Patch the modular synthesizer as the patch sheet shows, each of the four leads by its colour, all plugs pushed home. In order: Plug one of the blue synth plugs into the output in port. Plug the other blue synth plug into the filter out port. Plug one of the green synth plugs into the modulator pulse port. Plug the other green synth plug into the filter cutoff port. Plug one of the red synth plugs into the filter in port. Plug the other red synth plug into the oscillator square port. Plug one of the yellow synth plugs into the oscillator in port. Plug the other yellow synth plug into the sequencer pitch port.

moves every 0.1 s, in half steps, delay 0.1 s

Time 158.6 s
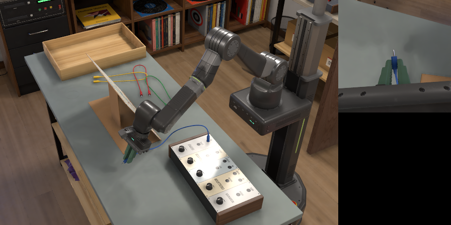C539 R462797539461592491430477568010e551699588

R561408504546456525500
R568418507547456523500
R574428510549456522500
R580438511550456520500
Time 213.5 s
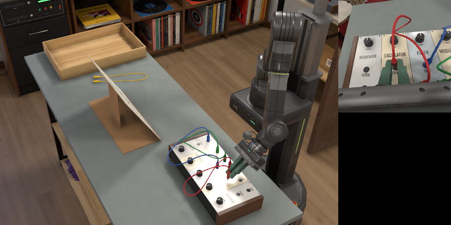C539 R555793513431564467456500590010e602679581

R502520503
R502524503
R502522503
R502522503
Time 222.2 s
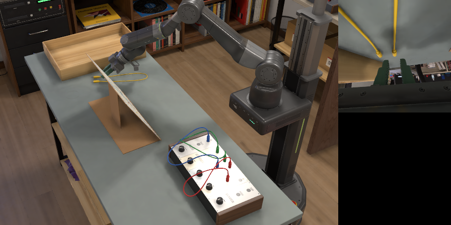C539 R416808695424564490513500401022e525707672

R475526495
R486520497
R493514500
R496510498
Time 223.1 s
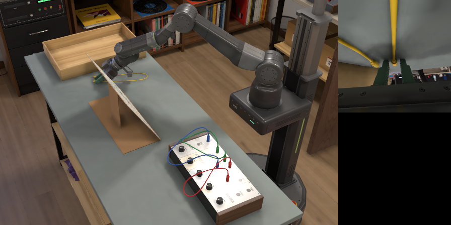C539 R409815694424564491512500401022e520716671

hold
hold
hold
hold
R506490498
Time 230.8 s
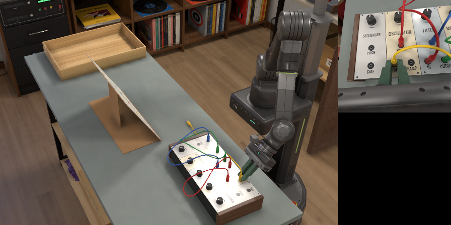C539 R567797514441575471456500590010e608678581

R499498503
hold
hold
R499498503500500500511
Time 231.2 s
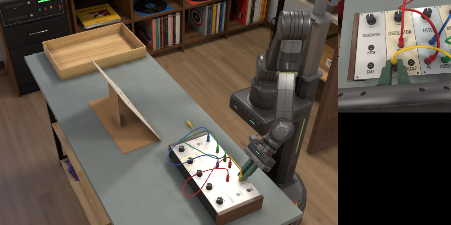C539 R567797514442577472456500590010e609678582

hold
hold
hold
hold
hold
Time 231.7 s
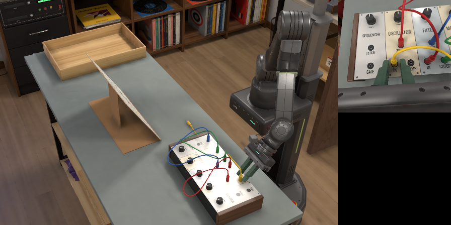C539 R567797514442577472456500590021e608678582

R502496503
R512486507498498501500
R521470513498494501500
R532452522498490501500
R536438531501484504500
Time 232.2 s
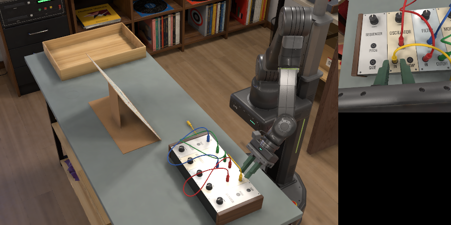C539 R570793515443576469453500588021e610676585

R529424550512472511500
R512418571524464518500
R486424587531464520500
R462438594536468521500
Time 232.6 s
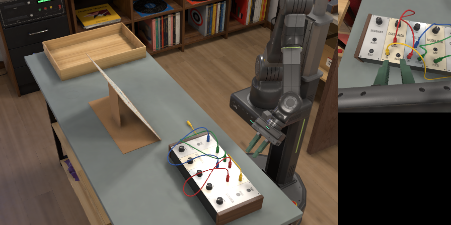C539 R575776528443574465436486575021e613665603

R444452599542472520500
R436464602544474518500
R431480605546478515500
R431494605550480510500
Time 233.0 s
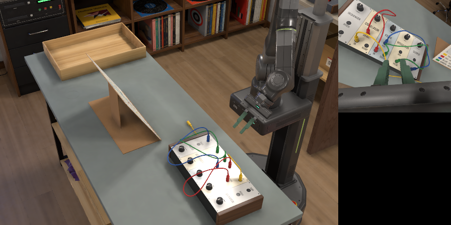C539 R565767546439575473426460554021e612659624

R432508607554480505500
R433520608556480501500
R437532606560482496500
R440542601560484488500
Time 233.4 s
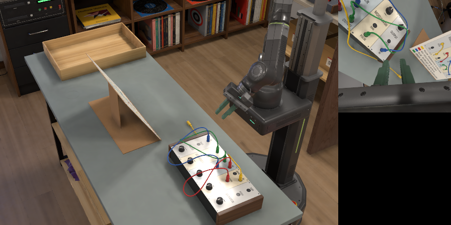C539 R549769572440580497421441517021e610657631

R444550596558486482500
R447554589556486476500
R453560580553484471500
R457566572550484466500
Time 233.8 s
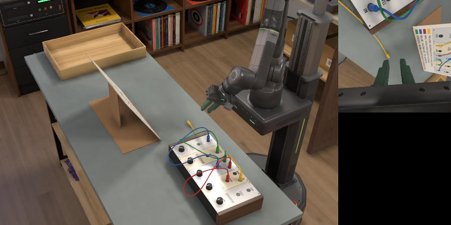C539 R537780592451584525413454484021e602659623

R461574560546484461500
R467580547541482460500
R477568530529486468500
R485550517520492479500
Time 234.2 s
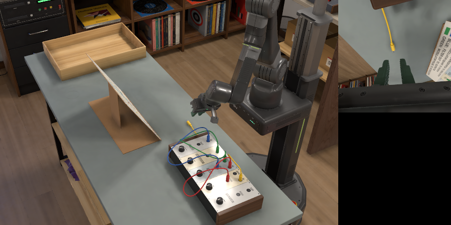C539 R529796603470584546408488462021e586668607

R492534510511496488500
R496524505506498491500
R498512504
hold
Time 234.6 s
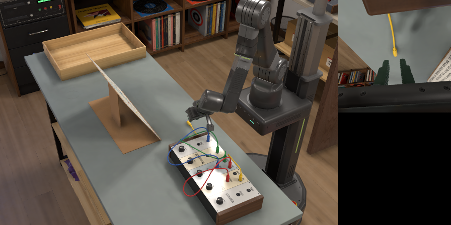C539 R528803605477582552409500459021e577674599

hold
hold
R496516512501498502500
R490532524501496502500
R487540528500496500500
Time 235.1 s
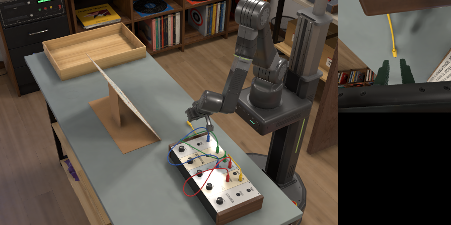C539 R527805606476582552409500458021e575675598

R491540526498496501500
R494534519
R496524515
R497516509500500500500
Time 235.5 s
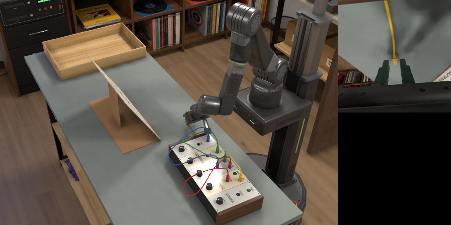C539 R525813611474582551410500456021e568680596

R497510507
R501504504
hold
hold
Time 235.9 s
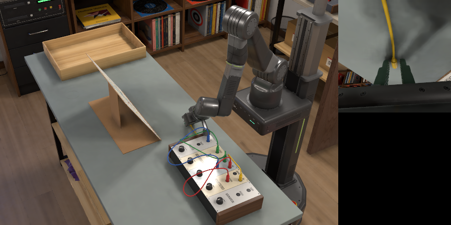C539 R524816612474582552410500456021e566682595

hold
R501500502500500500479
hold
hold
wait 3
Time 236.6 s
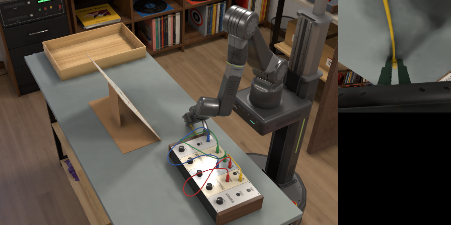C539 R524816612474582552410500456010e566682595

hold
hold
R504492502498500501500
R509478506496500505500
R526464506495500511500
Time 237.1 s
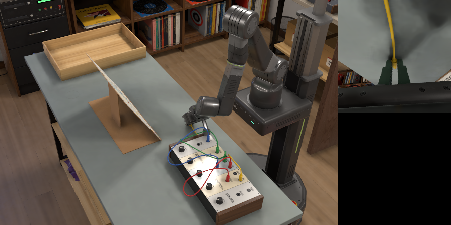C539 R524816612474582551410499456010e566682596

R546456503495500513500
R568456493496498515500
R585464483495494518500
R591468470490490521500
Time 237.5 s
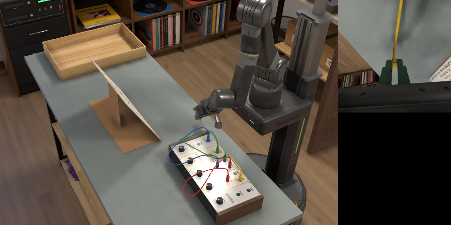C539 R536806611464580548412487455010e578674600

R586466456481488522500
R575460439472490524500
R561454422462492523500
R550450410454498521500
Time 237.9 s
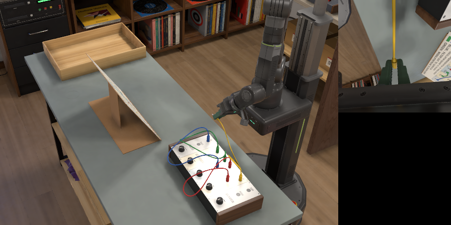C539 R554798600446578531420464452010e598666603

R542446406447504519500
R536442400442508515500
R534442400440512512500
R532442398440516507500
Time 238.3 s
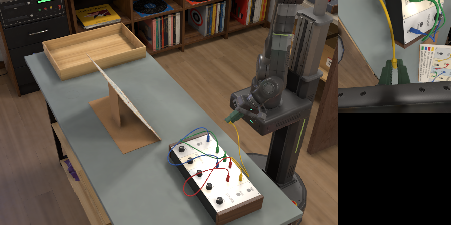C539 R563786579436577502425439475010e610661616

R531442397440516504500
R530444395442518500500
R531450392443520495500
R530458390445520494500
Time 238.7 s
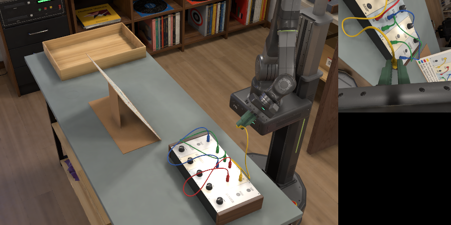C539 R569775560433572481426433509010e614659622

R527466390447520493500
R523476388450522490500
R519486386453522488500
R517500387455522487500
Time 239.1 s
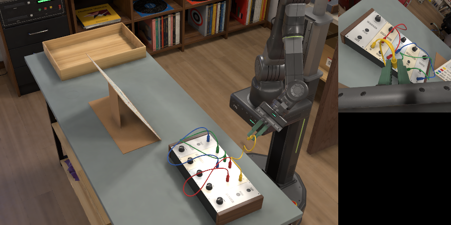C539 R576767532432564464428451549010e615661615

R515516391457522486500
R506542406462524487500
R491572434471526486500
R469584451474530486500
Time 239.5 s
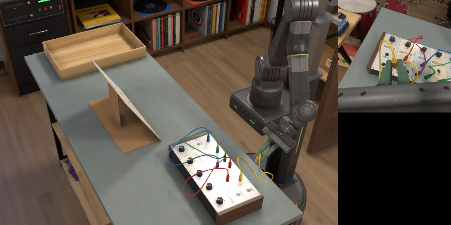C539 R578774510431559458436476573010e617669596

R442576454472532487500
R436558456474528491500
R449536467483520492500
R467518479491512497500
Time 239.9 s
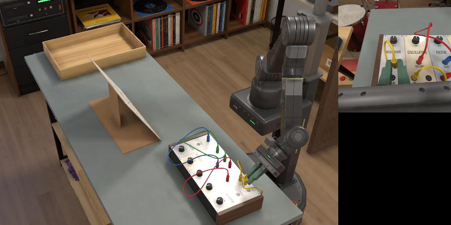C539 R568788501428558463451494587010e612681577

R478510489494506499500
R487504492496504501500
hold
R499500503
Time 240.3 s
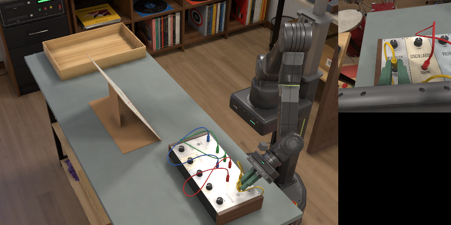C539 R563791497426557464456500590010e609685573

hold
hold
R500504500501500497500
R500510500501500494500
R498514501
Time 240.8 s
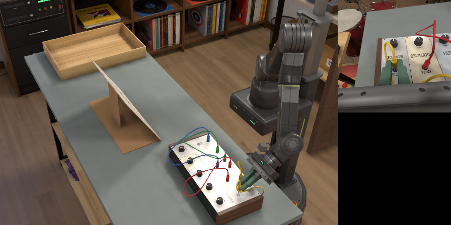C539 R563792497427558465457500590010e609685573

R499514503
R499514503
R499518503
R499522503
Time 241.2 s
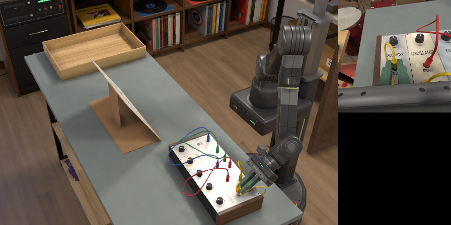C539 R563795497427559464456501590010e609687571

R499522503
R499522503
R499518503
hold
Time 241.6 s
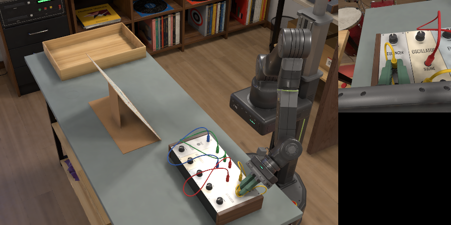C539 R563797497426557464457501590010e608689569

hold
R499512503
R499508503
R499502503
R499498503
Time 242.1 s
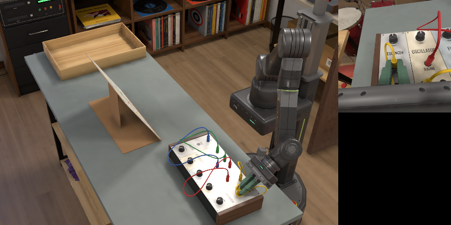C539 R563797497427558464457500590010e608689569

hold
hold
R502498503500500500512
hold
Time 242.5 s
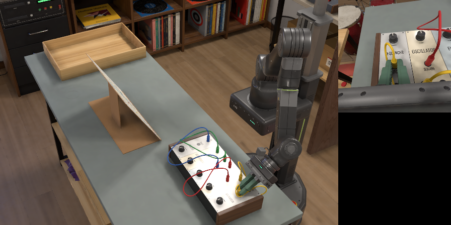C539 R563797497427559465456500590010e608688570

hold
R499498503
R506492505499498498500
R517484510500496500500
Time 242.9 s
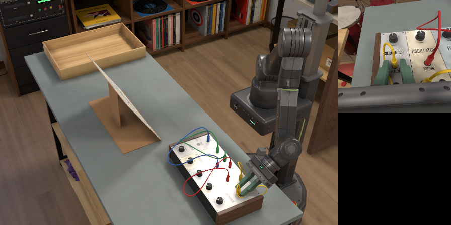C539 R563797497427559465456500590022e608688570

R532472519500494500500
R547462523500492500500
R562452531498494501500
R574444537498500501500
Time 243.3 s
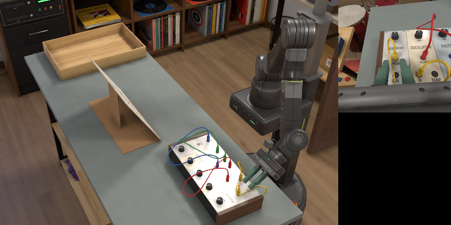C539 R571790501429559461452500588022e612683575

R582442543498506501500
R585446546500508500500
R574456542502506499500
R555470531
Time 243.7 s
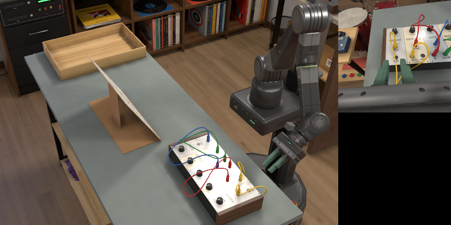C539 R587779508428558462454501589022e623674587

R535482520502502499500
R523488513
R514492507
R505496504500502500500
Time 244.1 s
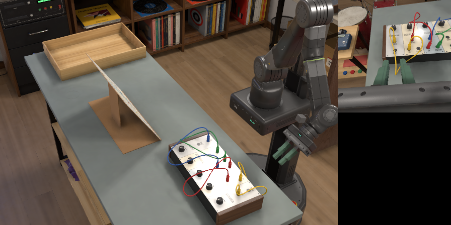C539 R597774513428559464456500590022e628671593

hold
hold
hold
hold
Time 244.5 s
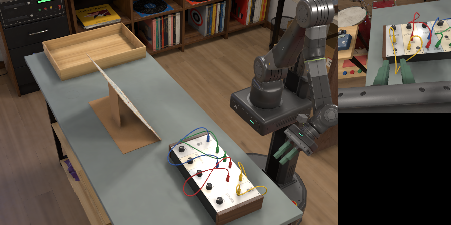C539 R597774513428559465456500590022e628671593

hold
hold
hold
hold
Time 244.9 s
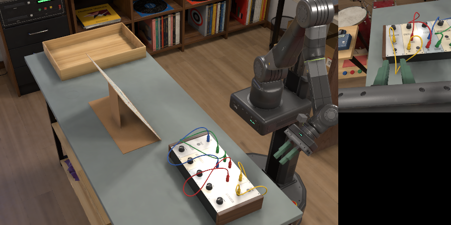C539 R597774513428559465456500590022e628671593

hold
hold
hold
hold
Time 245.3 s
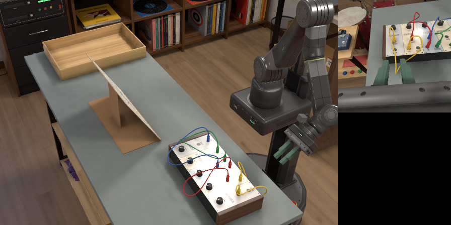C539 R597774513428559465456500590022e628671593

done
